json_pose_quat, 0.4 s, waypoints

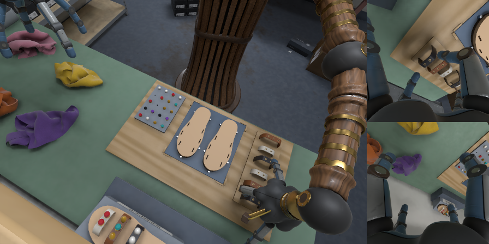R 555 -607 351, 28 1 -96, 47 87 14, 195, tips 0 -110 179, 109 0 179, 0 109 179, -109 0 179. L 904 123 101, -6 3 -100, -34 -94 0, 74, tips 0 47 179, 146 0 157, 0 -47 179, -146 0 157. Camera 945 -174 743, -42 0 -91, -13 99 6
{"right": {"position": [0.555, -0.607, 0.351], "rotation": [0.135, 0.251, 0.958, 0.040], "gripper": 0.195, "thumb": [0.000, -0.110, 0.179], "index": [0.109, 0.000, 0.179], "middle": [0.000, 0.109, 0.179], "ring": [-0.109, 0.000, 0.179]}, "left": {"position": [0.904, 0.123, 0.101], "rotation": [0.007, -0.984, 0.174, 0.034], "gripper": 0.074, "thumb": [0.000, 0.047, 0.179], "index": [0.146, 0.000, 0.157], "middle": [0.000, -0.047, 0.179], "ring": [-0.146, 0.000, 0.157]}}

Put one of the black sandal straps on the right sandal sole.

{"right": {"position": [0.555, -0.607, 0.350]}, "left": {"position": [0.906, 0.122, 0.069], "thumb": [0.000, 0.046, 0.179], "ring": [-0.147, 0.000, 0.157]}}
